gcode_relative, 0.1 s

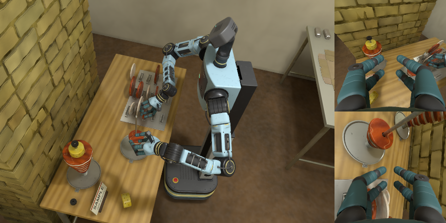R 426 31 191, 65 30 -69, 73 -2 68, 14, tips 19 -15 131, 19 15 131, -19 15 131, -19 -15 131. L 451 387 440, 72 -49 -48, -57 -82 0, 26, tips 19 21 131, 19 -21 131, -19 -21 131, -19 21 131. Base. Camera 421 1056 1531, -8 -61 -78, -99 0 10

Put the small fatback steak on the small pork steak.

T1 G91 G1 X9.9 Y-12.3 Z0.6 A0.3 B4.1 C-1.4 S15.9
T2 G91 G1 X0.0 Y0.0 Z0.0 A0.0 B0.0 C0.0 S25.6
